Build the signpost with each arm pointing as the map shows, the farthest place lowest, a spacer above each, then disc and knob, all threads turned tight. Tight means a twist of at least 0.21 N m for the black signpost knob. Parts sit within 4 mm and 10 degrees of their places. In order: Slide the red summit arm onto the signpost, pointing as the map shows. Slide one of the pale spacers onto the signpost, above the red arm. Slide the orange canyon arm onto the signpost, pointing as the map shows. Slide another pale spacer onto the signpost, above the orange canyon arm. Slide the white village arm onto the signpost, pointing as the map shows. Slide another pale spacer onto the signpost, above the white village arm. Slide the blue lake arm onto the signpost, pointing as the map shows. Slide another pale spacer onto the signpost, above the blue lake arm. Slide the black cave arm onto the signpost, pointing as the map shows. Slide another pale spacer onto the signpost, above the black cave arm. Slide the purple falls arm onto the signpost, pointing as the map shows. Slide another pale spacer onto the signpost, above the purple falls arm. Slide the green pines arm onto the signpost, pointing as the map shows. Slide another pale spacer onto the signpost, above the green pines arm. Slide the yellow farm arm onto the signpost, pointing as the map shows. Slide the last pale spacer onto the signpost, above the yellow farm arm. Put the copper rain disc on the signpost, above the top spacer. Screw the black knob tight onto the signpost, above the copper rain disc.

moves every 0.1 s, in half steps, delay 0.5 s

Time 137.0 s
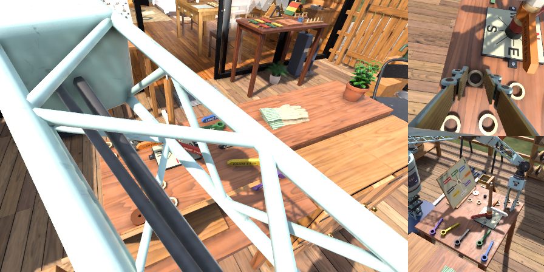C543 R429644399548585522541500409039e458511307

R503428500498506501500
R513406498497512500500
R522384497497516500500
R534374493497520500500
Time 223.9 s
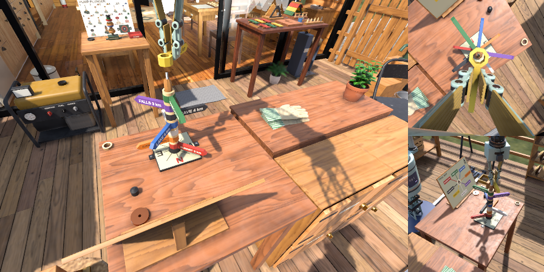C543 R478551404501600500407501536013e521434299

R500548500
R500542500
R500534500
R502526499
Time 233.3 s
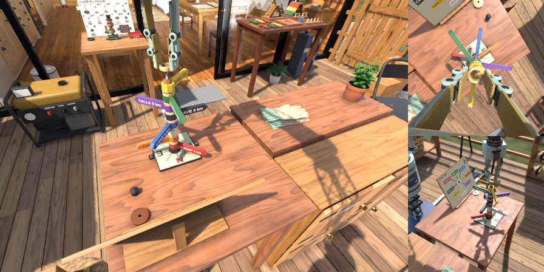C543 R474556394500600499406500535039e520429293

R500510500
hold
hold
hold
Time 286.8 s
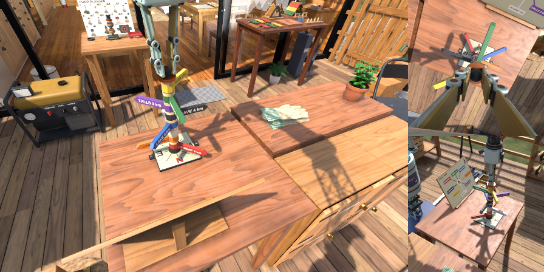C543 R474559394499600500412500452026e520430294

R500500500500580500500
R500500500500580500500
R500500500500582500500
R500500500500582500500
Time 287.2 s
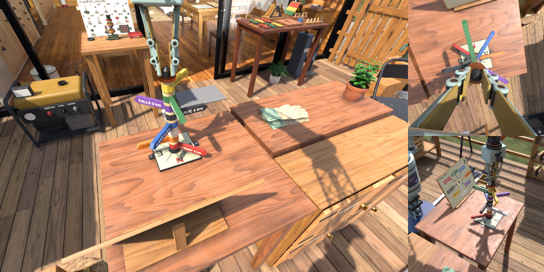C543 R474559394500600500400500505026e520430294

R500500500500582500500
R500500500498584501500
R500500500498584501500
R501500502500584500500
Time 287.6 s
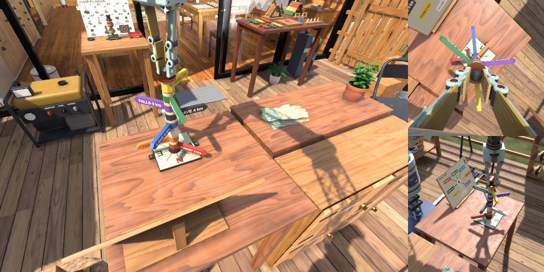C543 R474559394500600501426500568026e520430294

R500500500500584500500
R500500500500584500500
R500500500500582500500
R500500500502576499500
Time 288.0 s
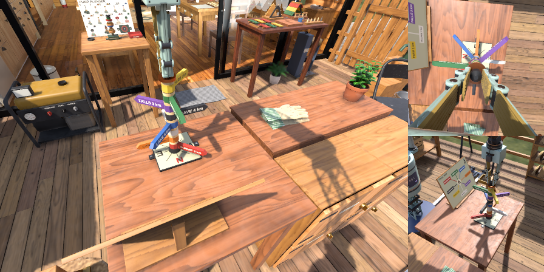C543 R474559394500600500472500596027e520431294

R500500500502546499500
R500500500500516500500
hold
hold
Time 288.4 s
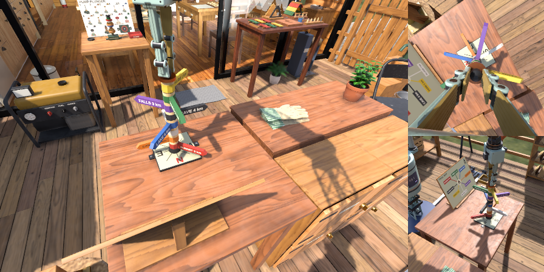C543 R475559394500600500541500591027e520431294

R500500500500500500520
hold
hold
hold
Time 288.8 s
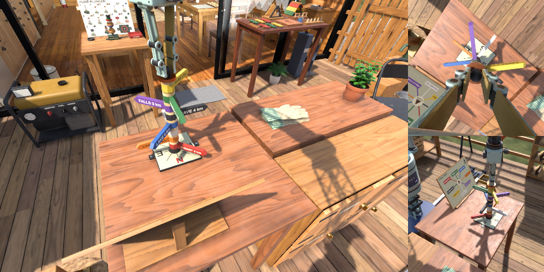C543 R474559394500600500558499581026e519431294

hold
hold
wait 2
R500480500500500500504
R500456503500500500513
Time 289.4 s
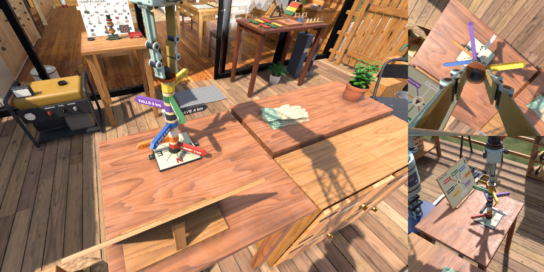C543 R474559394500600500558499581046e519431294

R497428507
R493416517498500501516
R484420536
R474432557499500498509
R466446570499500498500
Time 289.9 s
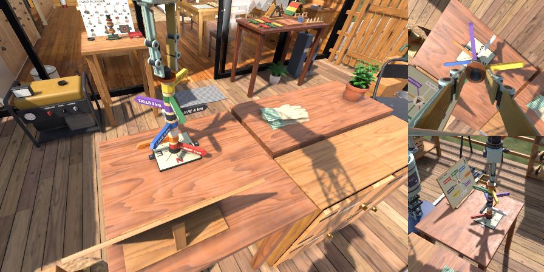C543 R474557394500600500558499581048e520430293

R464456571500500500503
R473470558
R480484538
R491492519
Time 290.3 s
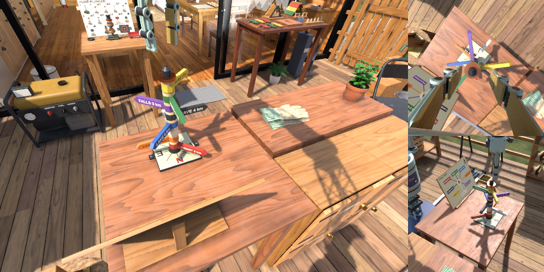C543 R471537401500600500558500581077e519432295

R496498508
hold
hold
R500502500
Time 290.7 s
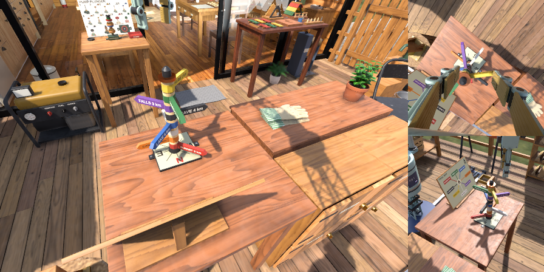C543 R466530413500600499558500581080e515443305

hold
hold
hold
hold
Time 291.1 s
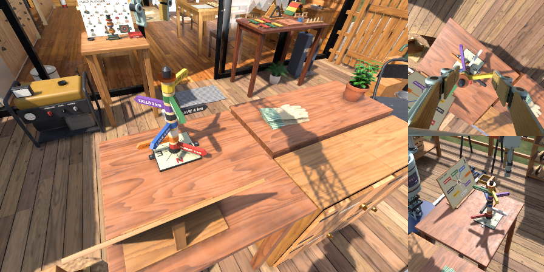C543 R465529414500600500558500581080e514446307

hold
hold
hold
hold
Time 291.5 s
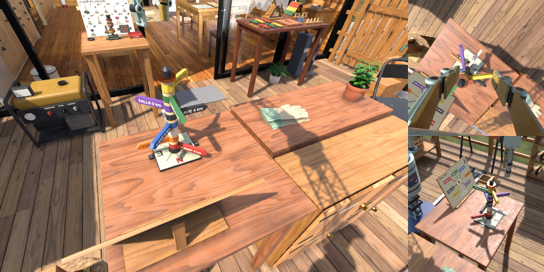C543 R465529414500600500558500581080e514446307

hold
hold
hold
hold
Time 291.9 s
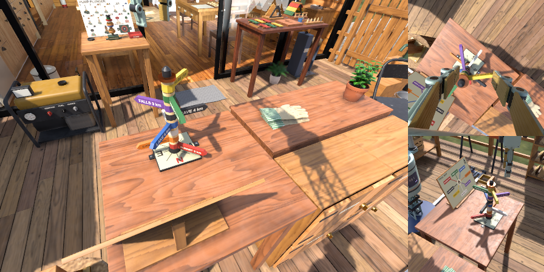C543 R465529414500600500558500581080e514446307

done
